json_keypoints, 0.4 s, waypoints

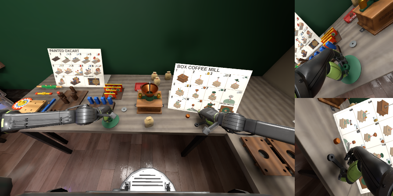R 417 -349 19, 11 -30 -95, 94 34 0, 16, tips 17 25 107, 17 69 108, 6 44 74, -10 40 66, -21 39 60. L 423 234 30, 0 1 -100, -100 1 0, 15, tips 14 -30 124, 24 -61 125, 6 -60 124, -9 -40 62, -21 -39 56. Base. Head 0 47. Camera 101 0 557, 69 0 -73, 0 -100 0
{"right": {"points": [403.5, -313.8, 132.7, 399.7, -355.3, 18.8, 433.3, -343.3, 18.9], "thumb": [16.6, 25.4, 106.6], "index": [17.2, 68.7, 107.6], "middle": [6.2, 43.5, 74.5], "ring": [-9.8, 40.3, 66.4], "little": [-21.4, 39.1, 60.0]}, "left": {"points": [423.1, 233.6, 149.5, 405.8, 234.6, 29.5, 441.0, 234.3, 29.6], "thumb": [14.4, -30.3, 124.0], "index": [24.5, -61.5, 125.3], "middle": [5.6, -59.6, 124.4], "ring": [-9.5, -40.3, 62.1], "little": [-20.8, -39.1, 56.2]}, "base": [0.0, 0.0, 0.000], "head": [0.004, 0.813]}

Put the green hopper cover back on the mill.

{"right": {"points": [403.7, -313.9, 132.6, 400.1, -355.3, 18.7, 433.4, -343.4, 18.8], "index": [17.0, 68.5, 106.8], "middle": [6.1, 43.0, 74.2], "ring": [-9.9, 40.4, 66.6], "little": [-21.0, 38.9, 60.4]}, "left": {"points": [423.6, 233.3, 167.0, 413.8, 234.2, 47.0, 434.1, 234.1, 47.0], "thumb": [17.3, -49.9, 117.9], "index": [22.4, -51.3, 121.7], "middle": [5.5, -53.3, 122.0], "ring": [-10.4, -40.2, 57.9], "little": [-20.5, -39.1, 52.9]}}
